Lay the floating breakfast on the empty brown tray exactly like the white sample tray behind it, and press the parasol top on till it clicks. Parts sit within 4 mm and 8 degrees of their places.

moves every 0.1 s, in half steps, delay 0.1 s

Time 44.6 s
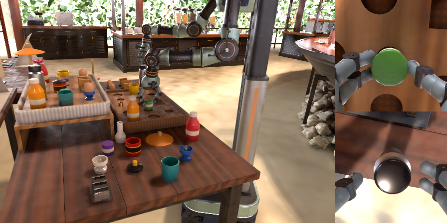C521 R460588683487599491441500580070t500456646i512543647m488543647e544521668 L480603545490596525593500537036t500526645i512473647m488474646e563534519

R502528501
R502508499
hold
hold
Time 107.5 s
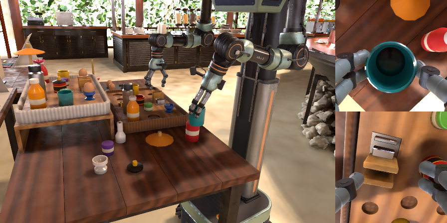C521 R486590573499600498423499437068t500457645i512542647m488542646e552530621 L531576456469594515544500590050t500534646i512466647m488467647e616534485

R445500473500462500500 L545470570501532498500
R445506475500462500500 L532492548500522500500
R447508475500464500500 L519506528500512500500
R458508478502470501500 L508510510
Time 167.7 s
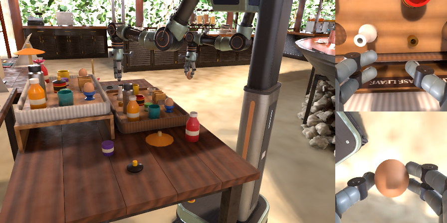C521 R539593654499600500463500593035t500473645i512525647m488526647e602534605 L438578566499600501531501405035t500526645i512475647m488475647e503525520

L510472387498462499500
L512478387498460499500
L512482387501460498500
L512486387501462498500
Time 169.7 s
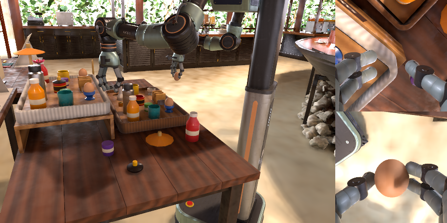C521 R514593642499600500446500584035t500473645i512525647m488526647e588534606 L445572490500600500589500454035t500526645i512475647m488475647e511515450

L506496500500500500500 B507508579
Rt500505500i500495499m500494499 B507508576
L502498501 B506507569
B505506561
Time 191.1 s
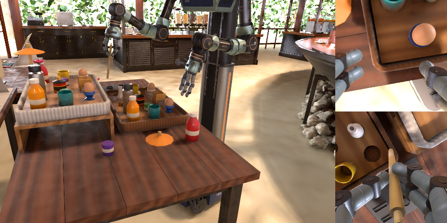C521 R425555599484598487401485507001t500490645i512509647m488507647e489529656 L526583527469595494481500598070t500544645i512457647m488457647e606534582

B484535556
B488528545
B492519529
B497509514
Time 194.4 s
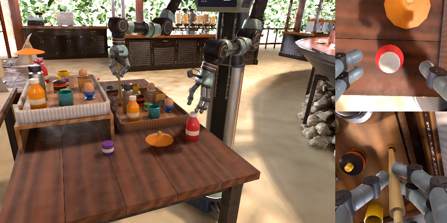C521 R442573557499600500401499488001t500490645i512509647m488507647e493518619 L530586487471595489463500593070t500544645i512457647m488457647e596526556

hold
hold
L501516502
L501540504
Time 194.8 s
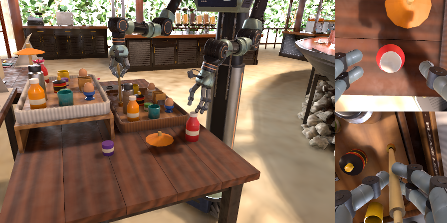C521 R442573557499600500401499488001t500490645i512509647m488507647e493518619 L530586486471595489463500593070t500544645i512457647m488457647e596526556

L501568504
L499584502
L502576501
L502554501
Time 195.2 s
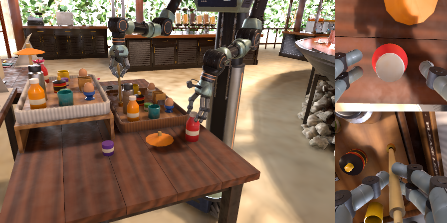C521 R442573557499600500401499488001t500490645i512509647m488507647e493518619 L530598487471595489464500593070t500544645i512457647m488457647e595525555

L502524501
L503506503
hold
hold
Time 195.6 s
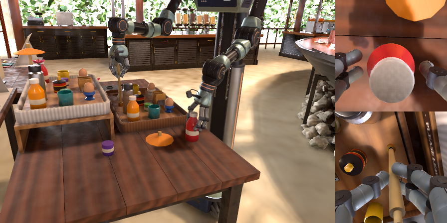C521 R442573557499600500401499488001t500490645i512509647m488507647e493518619 L530606486471595489463500593070t500544645i512457647m488457647e594524553

Lt500495500i500504500m500504500
R503502503498500501500 Lt500488500i500512500m500512500
R505506504497500503500 Lt500488500m500512500
R507508504 Lt500488500i500512500m500512500
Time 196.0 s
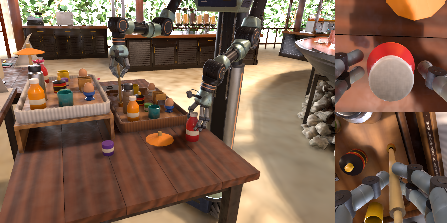C521 R442573557499600500401499488001t500490645i512509647m488507647e493518620 L530606487471595489463500593062t500540645i512461647m488461647e594524553

R504506501 Lt500499500i500500499m500500499
R502510501 Lt500495499i500503499m500502499
R502510501 Lt500490497i500507498m500507498
R501510502 Lt500486496i500511498m500510498
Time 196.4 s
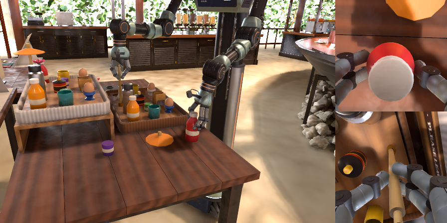C521 R443576557498600499401498489001t500490645i512509647m488507647e494519620 L530606487471595489463500593051t500534646i512466647m488466646e594524553

R501510502 Lt500487497
R501510502 Lt500486497i500513498m500512498
R501508502
R501508502
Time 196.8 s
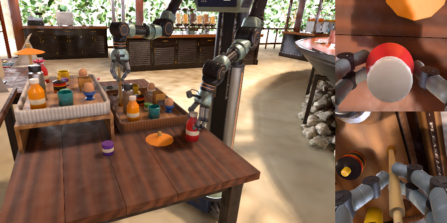C521 R443578557498600499401498488001t500490645i512509647m488507647e494519620 L530606487471595489463500593048t500532645i512467646m488467646e594524553

R501510502 Li500512498
R501510502
R501508502
R501508502
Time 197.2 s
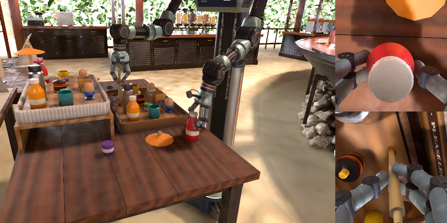C521 R443581557498600499401498488001t500490645i512509647m488507647e494519620 L530606486471595489463500593048t500533645i512468646m488468646e594524553

R504508501
R504504501
R501500502
hold
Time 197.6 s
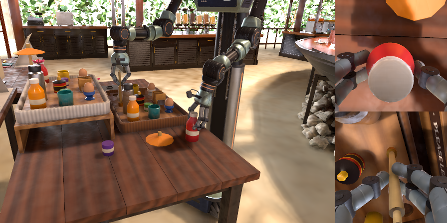C521 R443583557498600499401498488001t500490645i512509647m488507647e494519620 L530606486471595489463500593048t500533645i512468646m488468646e594524553

R501498502
hold
hold
L501496502
hold
L499494502
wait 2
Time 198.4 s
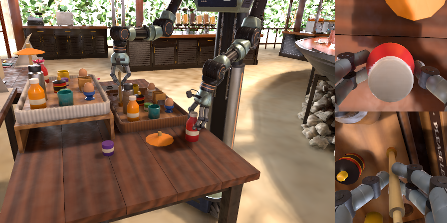C521 R443583557498600499401498488001t500490645i512509647m488507647e494519620 L530606487471595489463500593048t500533645i512468646m488468646e594524553

L501496502
Rt500499500i500501500m500501500 L503488503
Rt500486501i500515501m500516501 L503470503
Rt500476501i500524501m500528501 L507446506
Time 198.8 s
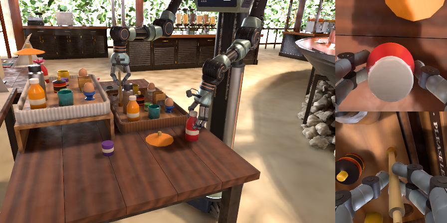C521 R443583557498600499401498488003t500489645i512509647m488508647e494519620 L530605487471595489463500593048t500533645i512468646m488468646e594524553

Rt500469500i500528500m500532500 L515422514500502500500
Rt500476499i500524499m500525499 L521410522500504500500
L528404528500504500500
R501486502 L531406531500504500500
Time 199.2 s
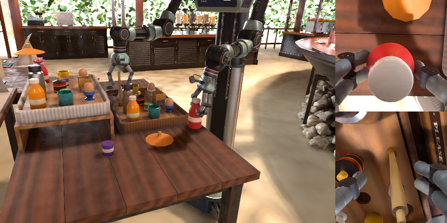C521 R443583557498600499401498488064t500458646i512538647m488540647e494519620 L533589490471595489465500594048t500533645i512468647m488468646e598528558

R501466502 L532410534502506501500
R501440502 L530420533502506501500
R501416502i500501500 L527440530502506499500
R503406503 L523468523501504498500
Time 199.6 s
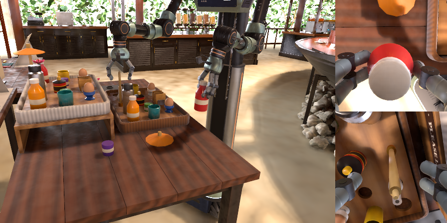C521 R443577557498600499401498488072t500455645i512543647m488544647e494519621 L538574495470595490468500595048t500533645i512468647m488468646e604531564

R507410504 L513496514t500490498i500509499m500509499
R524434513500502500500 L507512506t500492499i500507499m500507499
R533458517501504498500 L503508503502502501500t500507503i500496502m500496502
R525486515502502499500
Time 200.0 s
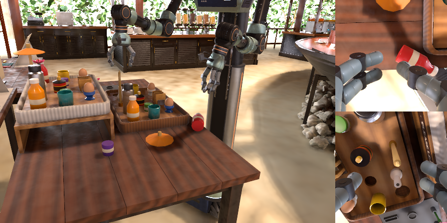C521 R446559559497600498401497489072t500455645i512544647m488544647e494519620 L541572498471595491470500595015t500514642i512483644m488483644e606532566

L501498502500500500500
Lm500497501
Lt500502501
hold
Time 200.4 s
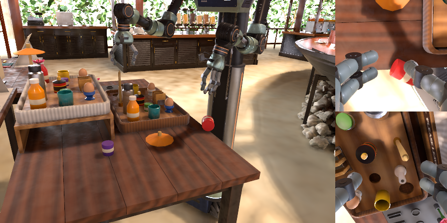C521 R448558560498600499401498490072t500455645i512544647m488544647e496521621 L541572498471595491470500595032t500525645i512476646m488476646e607532566

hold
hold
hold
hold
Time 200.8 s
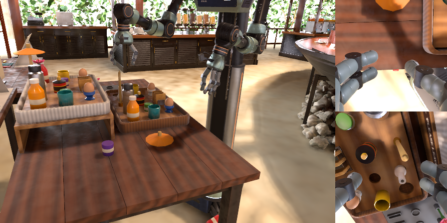C521 R448558560498600499401498490072t500455645i512544647m488544647e496521621 L541572498471595491470500595033t500526646i512476646m488475646e607532566

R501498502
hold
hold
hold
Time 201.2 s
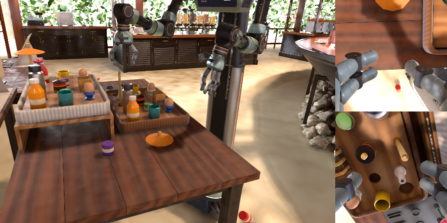C521 R448558560498600499401498490072t500455645i512544647m488544647e496521621 L541572498471595491470500595033t500526646i512476646m488475646e607532566

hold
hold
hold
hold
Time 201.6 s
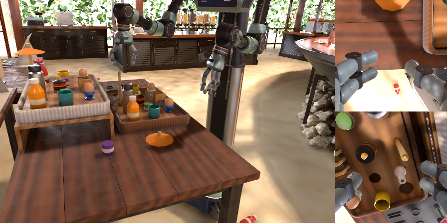C521 R448558560498600499401498490072t500455645i512544647m488544647e496521621 L541572498471595491470500595033t500526646i512476646m488475646e607532566

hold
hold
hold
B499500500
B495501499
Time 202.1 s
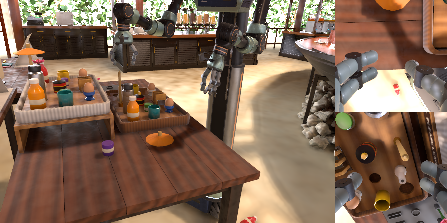C521 R448558560498600499401498490072t500455645i512544647m488544647e496521621 L541572498471595491470500595033t500526646i512476646m488475646e607532566

B487503497
B478505495
B470507492
B462508490
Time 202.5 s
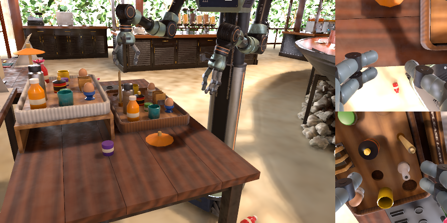C521 R450559563498600500400498491072t500455645i512544647m488544647e500521625 L543572501471595491471500596033t500526646i512476646m488475646e610532569

B455510489
B448511488
B442513486
B437514484
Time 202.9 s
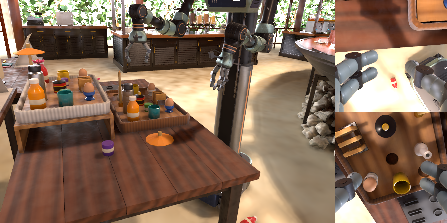C521 R464558582498600499400498494072t500455645i512544647m488544647e513521639 L555572516470595492474500597033t500526646i512476646m488475646e622532579

B434515484
B431515483
B427516482
B426517481
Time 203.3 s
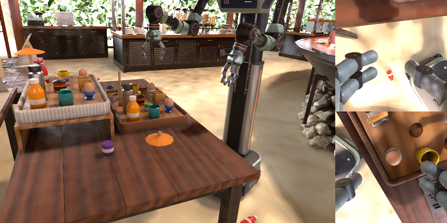C521 R484558606498600500400498499072t500455645i512544647m488544647e535521659 L572572536470595494479500598033t500526646i512476646m488475646e640532595

B427517482
B428517482
B429516483
B431516483
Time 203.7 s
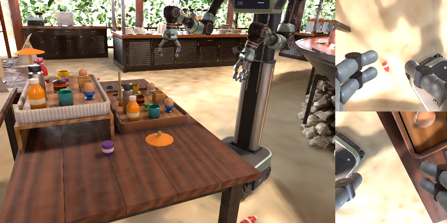C521 R504558627498600499400498503072t500455645i512544647m488544647e560521681 L588572554469595495483500599033t500526646i512476646m488475646e662532611

B435515484
B440513485
B444512486
B450511488
